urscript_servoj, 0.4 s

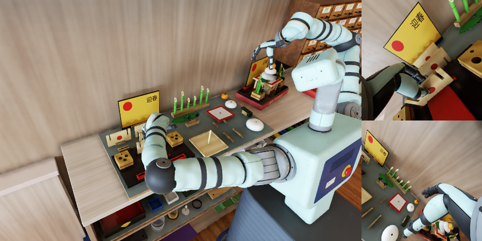R joints 149 66 -81 108 -113 113 -142, 431 -88 1209, 0 0 -100, 100 0 0, 81, tips 13 -10 103, 18 89 104, 3 90 105. L joints 54 97 -47 111 81 -58 64, 545 406 884, 3 1 -100, -100 -9 -4, 5, tips 13 -30 105, 20 -47 106, 6 -48 105. Torso joints 162. Base. Camera -137 696 1584, 65 -44 -62, -53 -85 5
servoj([2.5943, 1.1447, -1.4097, 1.8856, -1.9720, 1.9760, -2.4818]) # right
rq_move(0) # right
set_thumb([0.013, -0.010, 0.103]) # right
set_index([0.018, 0.089, 0.104]) # right
set_middle([0.003, 0.090, 0.105]) # right
servoj([0.9451, 1.6844, -0.8252, 1.9302, 1.4155, -1.0103, 1.1244]) # left
rq_move(239) # left
set_thumb([0.013, -0.030, 0.105]) # left
set_index([0.020, -0.047, 0.106]) # left
set_middle([0.006, -0.048, 0.105]) # left
set_torso([0.162])
set_base([0.000, 0.000, 0.0000])

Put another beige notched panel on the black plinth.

rq_move(197) # left
set_thumb([0.013, -0.024, 0.105]) # left
set_index([0.020, -0.054, 0.106]) # left
set_middle([0.006, -0.054, 0.105]) # left
set_base([0.000, 0.000, -0.0004])
